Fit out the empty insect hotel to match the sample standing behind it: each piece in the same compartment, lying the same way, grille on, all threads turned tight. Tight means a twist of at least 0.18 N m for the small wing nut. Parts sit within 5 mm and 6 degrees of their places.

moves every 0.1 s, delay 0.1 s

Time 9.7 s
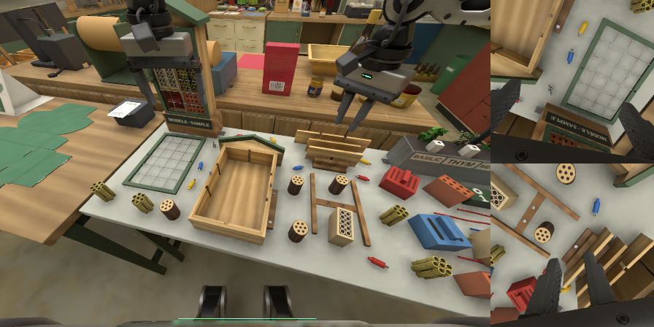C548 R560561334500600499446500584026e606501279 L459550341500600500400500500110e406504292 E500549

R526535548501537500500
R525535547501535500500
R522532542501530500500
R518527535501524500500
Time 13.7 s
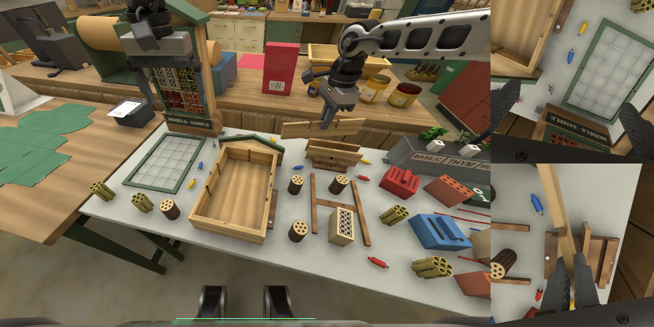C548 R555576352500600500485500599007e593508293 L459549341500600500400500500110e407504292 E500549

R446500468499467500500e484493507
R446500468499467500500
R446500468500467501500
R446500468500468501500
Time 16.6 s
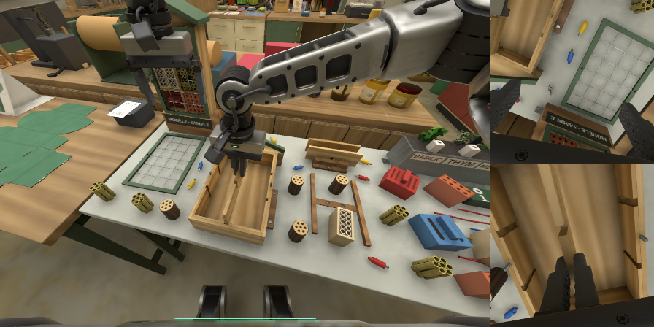C548 R495586316500600499403500523007e563508304 L459549341500600500400500500110e406504292 E500549

R500524500
R500524500
R500519500
R500513500e497503501
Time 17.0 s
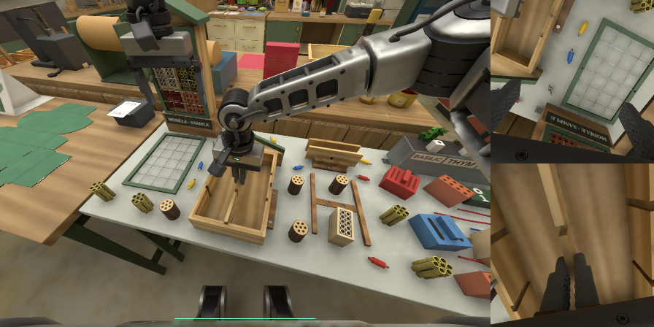C548 R495596316500600499403500523007e561513305 L459549341500600500400500500110e406504292 E500549

R500506500
R500501500500500500513
R500501500
hold
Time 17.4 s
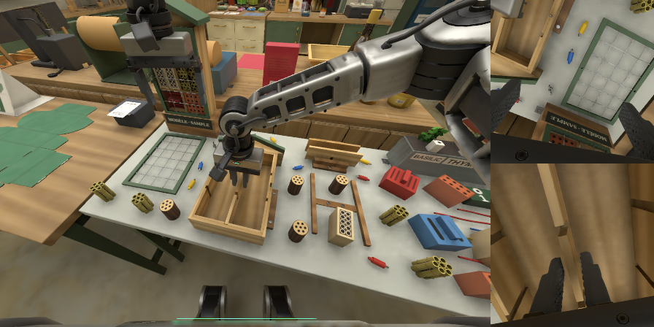C548 R495598316500600499403500523020e560514306 L459550341500600500400500500110e406504292 E500549

hold
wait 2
R500493500 L494500501500499500500
R500485500 L486500503500497500500
R503474501500502500500 L473500506500492500500
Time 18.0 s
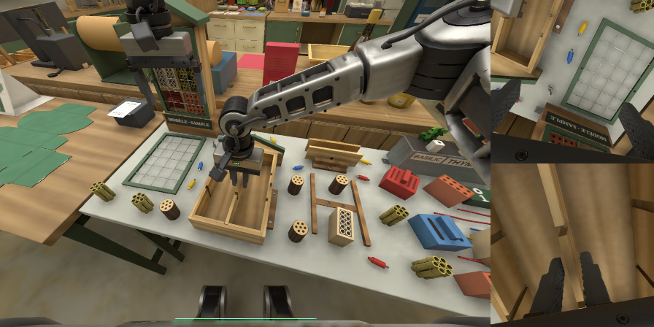C548 R495597316500600499403500523020e560514305 L458550341500600500400500499110e406504292 E500549

R509468504500506500506 L462500509500486500500
R524474511500516500500 L451500512500481500500
R540485517500526500500 L444500514500477500500
R551495522500533500500 L441500514500476500500
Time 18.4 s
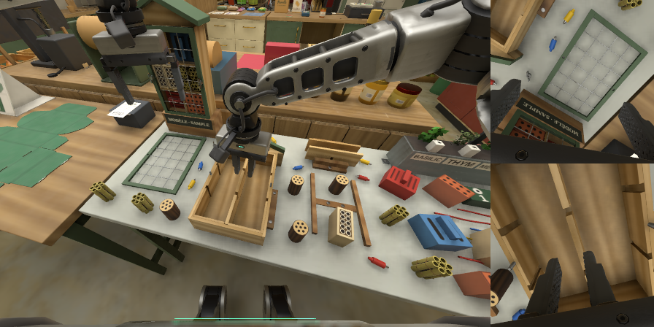C548 R500586318500600500406500535026e567508303 L442549345500600500402500480110e399506288 E500549

R555499524500535500500e540496486 L441500514500476500500e488501490
R557500525500537500500e537496484 L447500512500479500500
R557500525500538500500 L456500510500484501500
R557500525500538500500 L470501507500490501500
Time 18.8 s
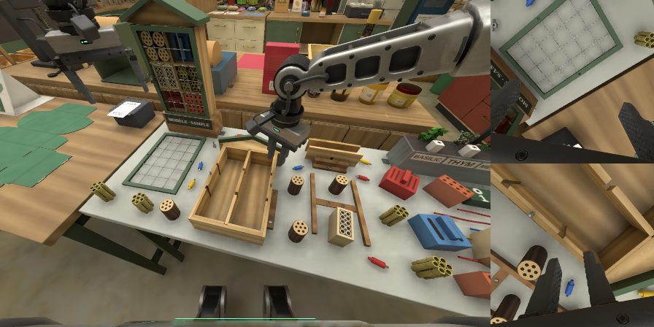C548 R523584328499600500436500577026e584506297 L418550351501600500415501448110e394507284 E500549

R558500525500538499500 L482500505500495500500
R558500525500536499500 L492500502
R555500524500533499500e518503488 L498500501
R549501521500528499500e514505491
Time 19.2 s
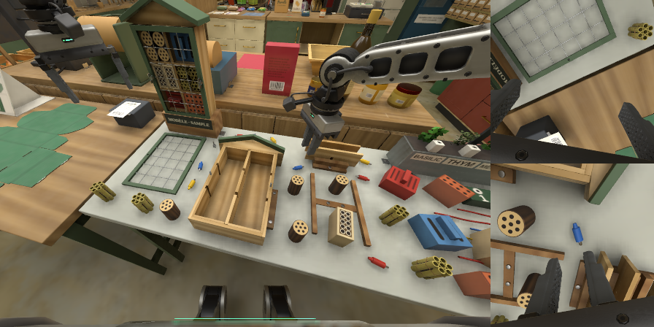C548 R548584339499600500487500599026e597508290 L408550353501600500420500440110e393508284 E500549

R540501518500523500500e512511494
R528504512500514500500e509511496 L500500500
R516505507501507499500
R506503503
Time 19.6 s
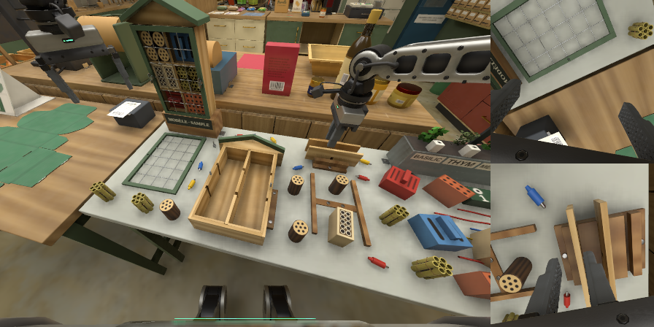C548 R566585347499600500521501598026e602511287 L408550353500600500420500440110e393508284 E500549

hold
R500500500
hold
hold
R500506500
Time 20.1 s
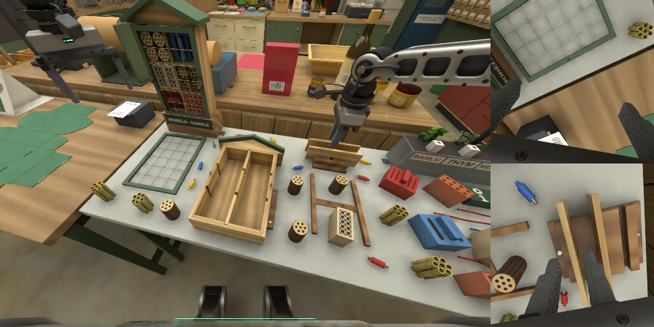C548 R567586348500600500523499597026e602512287 L408550353500600500420500440110e393508284 E500549

R501513500
R501522500
R501527500
R500523499
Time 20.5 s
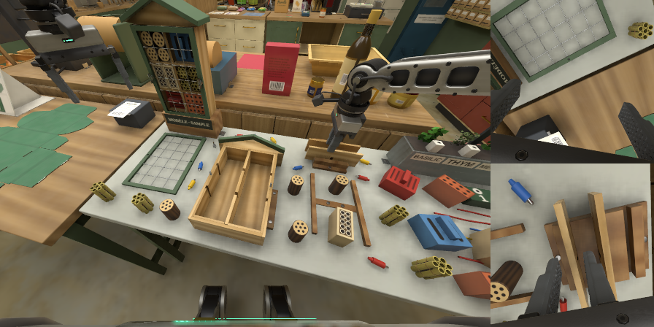C548 R568593348500600500523500597026e602514288 L408550353500600500420500440110e393508284 E500549

R500515500
R500507500
hold
hold
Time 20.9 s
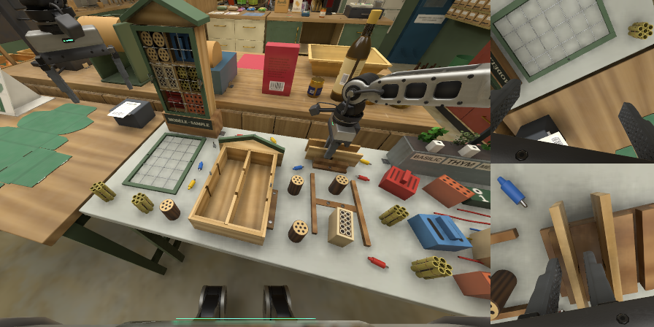C548 R568599348500600500523499597026e602517289 L408550353500600500420500440110e393508284 E500549

R500500500500500500474
hold
hold
hold
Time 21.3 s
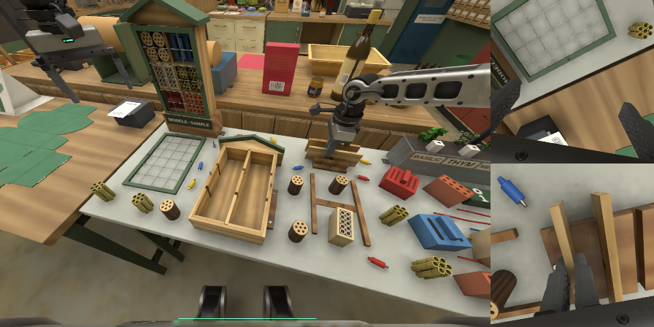C548 R568599348500600500523499597007e602517289 L408550353500600500420500440110e393508284 E500549

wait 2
R500494500
R500486500
R500474500
R498465499
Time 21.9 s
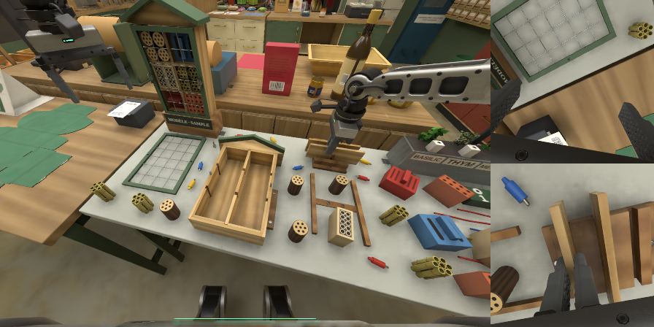C548 R568595347500600500523500597007e602516289 L408550353500600500420500440110e393508284 E500549

R488461497
R475465493499500500500
R457477489e484483507
R445490486e476485513
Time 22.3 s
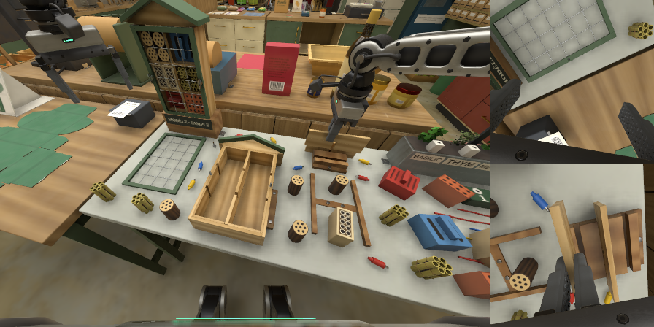C548 R560579345500600500523500597007e602510287 L408550353500600500420500440110e393508284 E500549

R439497485e472489516
R438499484e469492517
R438499483e465493517
R438498484e462494516
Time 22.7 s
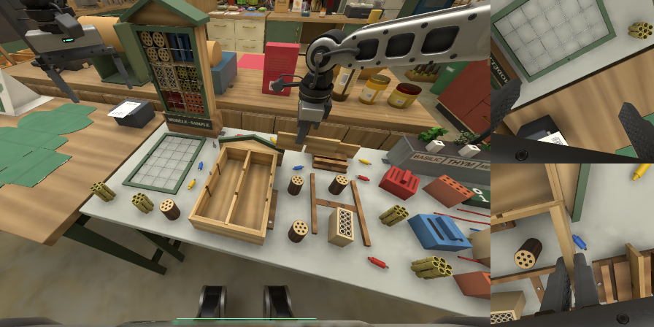C548 R534578339501600500523500597007e590505294 L408550353500600500420500440110e393508284 E500549

R438498484e460495514
R438499484e456497513
R443499485e457498510
R449499487
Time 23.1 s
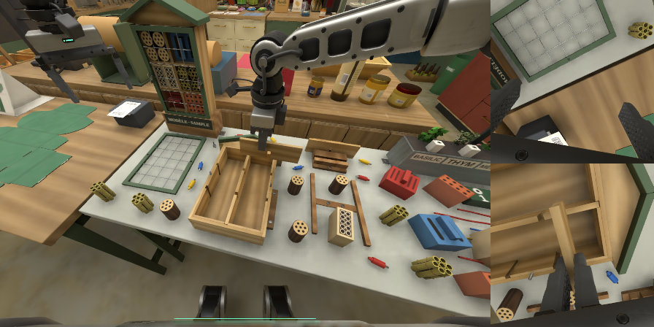C548 R507577332501600500523500597007e572502300 L408550353500600500420500440110e393508284 E500549

R461504490
R474509493
R487512497
R496512499
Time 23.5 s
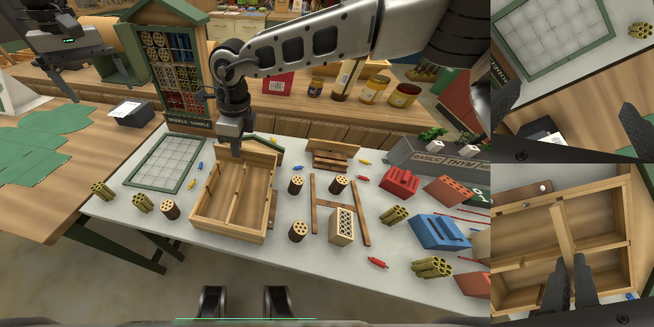C548 R492580328500600500523500597007e557504303 L408550353500600500420500440110e393508284 E500549

R500508500
hold
hold
hold
R501500500
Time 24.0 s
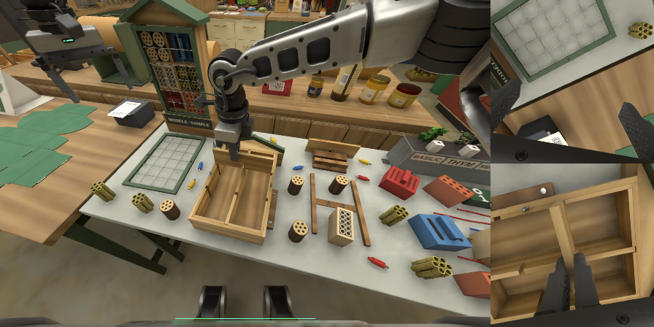C548 R492582328500600500523500597007e556505303 L408550353500600500420500440110e393508284 E500549

R502501500
R502503500
R501505500
R500506500
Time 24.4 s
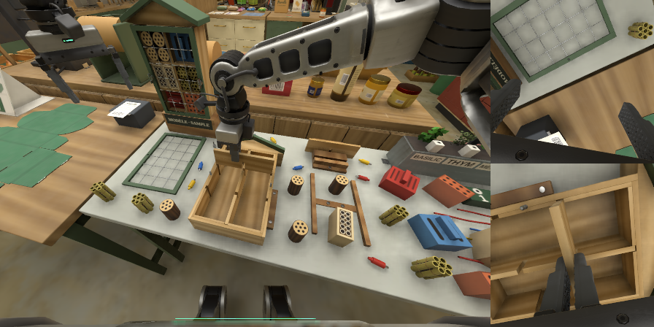C548 R493583328500600500523500597007e557506303 L408550353500600500420500440110e393508284 E500549

R500506500
R500505500
R500505500
R500506500
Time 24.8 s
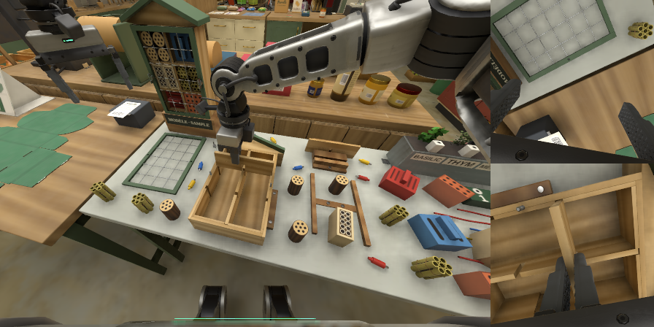C548 R493586328500600500523500597007e556507304 L408550353500600500420500440110e393508284 E500549

R500506500
R500506500
R500506500
R500505500
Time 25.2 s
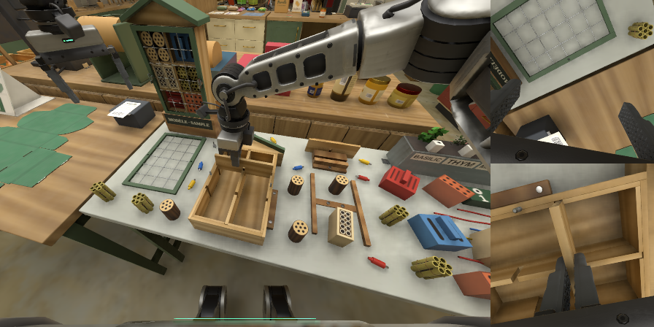C548 R493589328500600500523500597007e556508304 L408550353500600500420500440110e393508284 E500549

R500505500
R500506500
R500506500
R500505500
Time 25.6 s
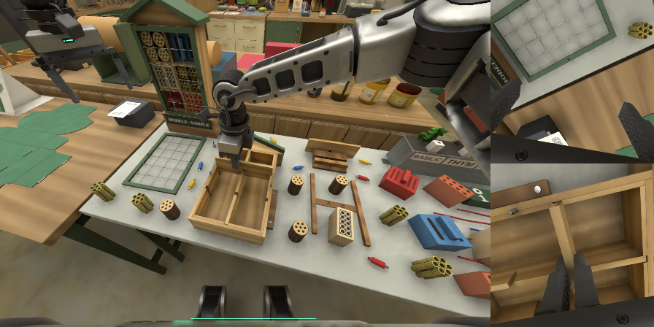C548 R493591328500600500523500597007e556510305 L408550353500600500420500440110e393508284 E500549

R500505500
R500506500
R500505500
hold
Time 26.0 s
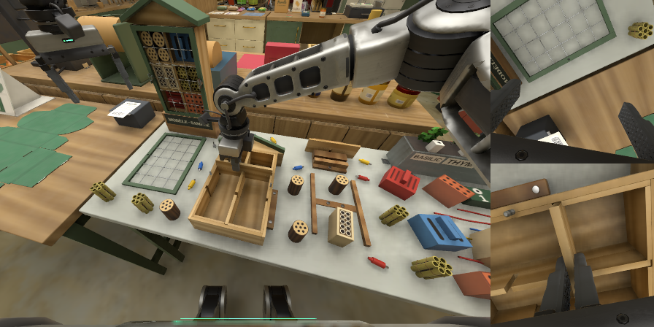C548 R493594327500600500523500597007e555511305 L408550353500600500420500440110e393508284 E500549

hold
hold
R500506500
R500513500
R500514500
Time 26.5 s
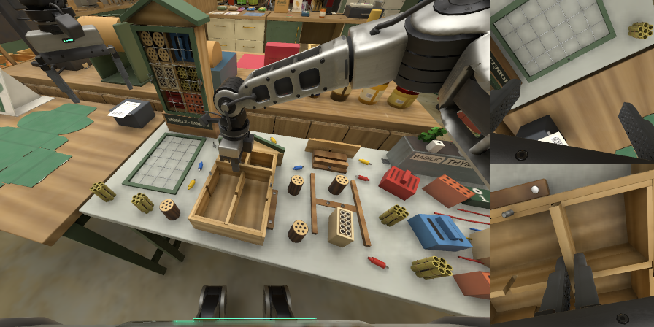C548 R493595328500600500523500597007e555512305 L408550353500600500420500440110e393508284 E500549

R500510500
R500505500
R500502500501500500513
hold
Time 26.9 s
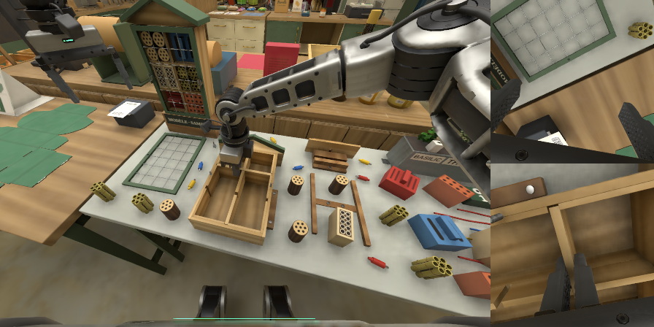C548 R493599328500600500523500597007e554514306 L408550353500600500420500440110e393508284 E500549

R500500500500500500500
hold
hold
hold
R500493500
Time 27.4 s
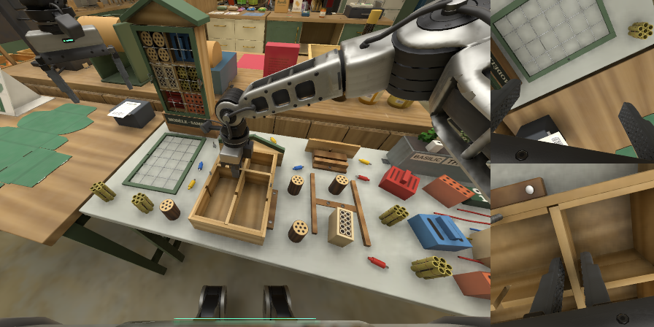C548 R493599328500600500523500597020e554514306 L408550353500600500420500440110e393508284 E500549

R501485500
R503473501
R508466503500500500506e510479494
R525472510
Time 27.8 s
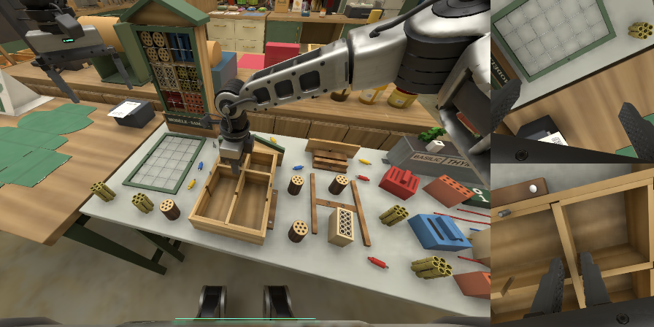C548 R493593328500600500523500597020e556511305 L408550353501600500420500440110e393508284 E500549

R542484516
R554494521
R559499523
R560500523
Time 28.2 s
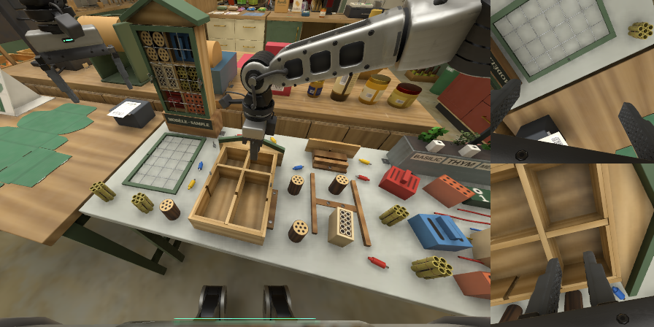C548 R509584334500600501523500597026e569506302 L408550353501600500420500440110e393508284 E500549

R560500523
R560500523e532503487
R560501523
R560500523
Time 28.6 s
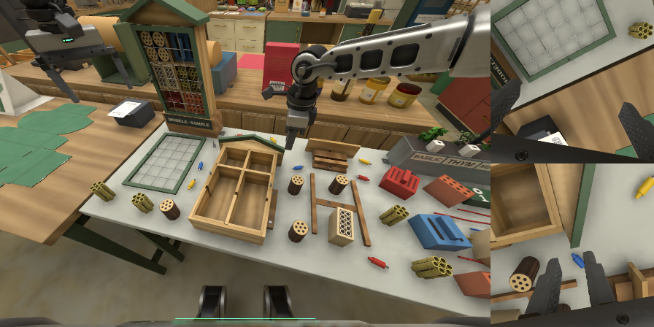C548 R535585344500600500523500597026e586508297 L408550353501600500420500440110e393508284 E500549

R559501523
R554500521
R546501517
R531503512
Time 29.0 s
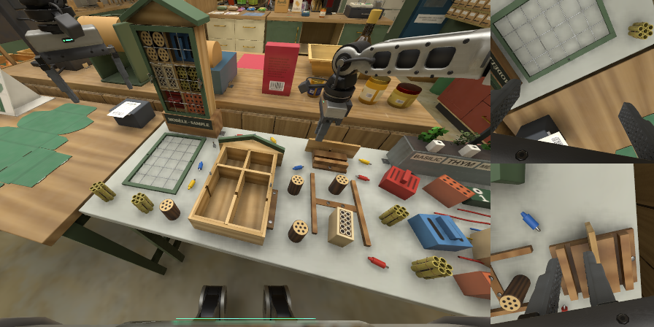C548 R560585354500600500523500597026e595512293 L408550353501600500420500440110e393508284 E500549

R518504507
R507503503
R502501501500500500500
hold
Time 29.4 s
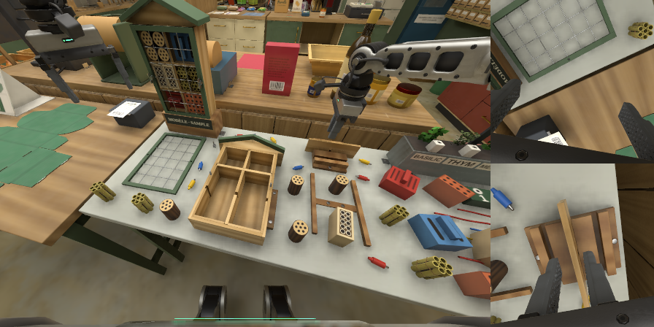C548 R570586357500600500523500597026e597515292 L408550353500600500420500440110e393508284 E500549

hold
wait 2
R500506500
R500514500
R501523500
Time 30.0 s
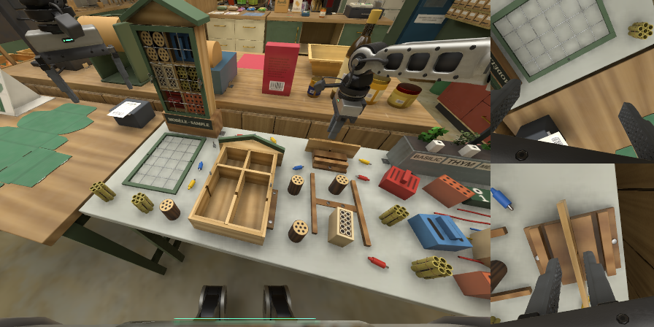C548 R570587357500600500523500597026e597515292 L408550353500600500420500440110e393508284 E500549

R501527500e497509504
R501523500
R500515500
R500507500
